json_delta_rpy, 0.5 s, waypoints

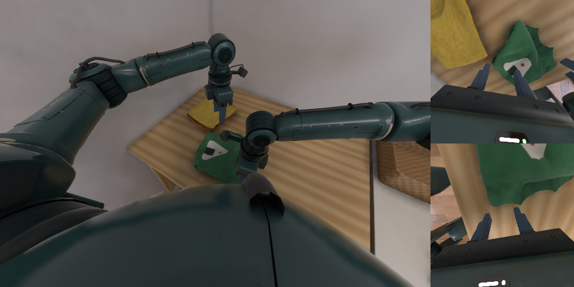R 330 -22 839, 0 1 -100, 99 -11 0, 50. L 503 105 918, -1 0 -100, -85 -53 1, 51. Base. Head 14 53. Camera 102 18 1274, 59 15 -79, 25 -97 0

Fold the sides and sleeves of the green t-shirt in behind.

{"right": {"position": {"x": -7.6, "y": 21.2, "z": -52.4}, "rotation": {"roll": -0.4, "pitch": 0.2, "yaw": 1.2}}, "left": {"position": {"x": 0.0, "y": 0.1, "z": 0.0}}, "base": {"forward": 0.1, "left": 0.1, "turn_left": 0.0}}
